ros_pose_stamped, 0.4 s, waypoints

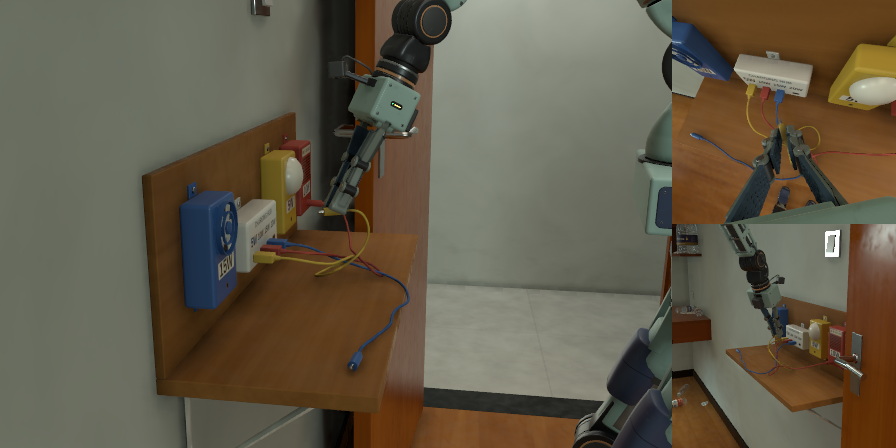R 522 214 139, 36 27 -90, 60 -80 0, 11. Camera 204 1205 368, 30 -92 -25, -95 -31 0
pose: {position: {x: 0.5220, y: 0.2144, z: 0.1393}, orientation: {x: -0.923, y: -0.309, z: -0.217, w: 0.071}}
gripper: {position: 0.0106}

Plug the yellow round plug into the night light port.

pose: {position: {x: 0.5540, y: 0.1404, z: 0.1146}, orientation: {x: -0.966, y: -0.128, z: -0.225, w: 0.028}}
gripper: {position: 0.0000}
